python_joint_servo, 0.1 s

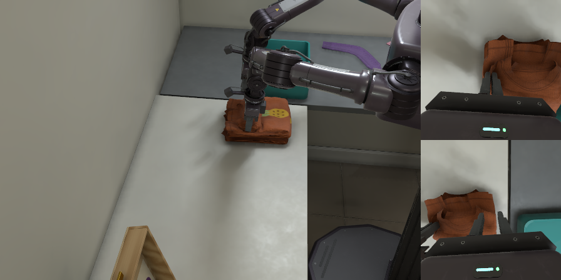R joints 97 17 -121 68 -56 11 -54, 622 -112 107, 17 6 -98, 33 -94 0, 30. L joints 94 8 -121 76 -61 5 -1, 539 43 66, 10 3 -99, 34 -94 1, 3. Torso joints 767. Base. Camera 44 1364 1245, 33 -67 -66, -90 -43 -1
right.servo_j([1.698, 0.293, -2.113, 1.193, -0.985, 0.188, -0.944])
right.gripper.move(0.030)
left.servo_j([1.644, 0.145, -2.110, 1.329, -1.059, 0.087, -0.011])
left.gripper.move(0.003)
torso.move(0.767)
base.move(0.000, 0.000, 0.000)

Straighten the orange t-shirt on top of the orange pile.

right.servo_j([1.709, 0.353, -2.103, 1.302, -0.987, 0.141, -0.914])
right.gripper.move(0.035)
left.servo_j([1.638, 0.142, -2.115, 1.322, -1.056, 0.085, -0.014])
left.gripper.move(0.001)
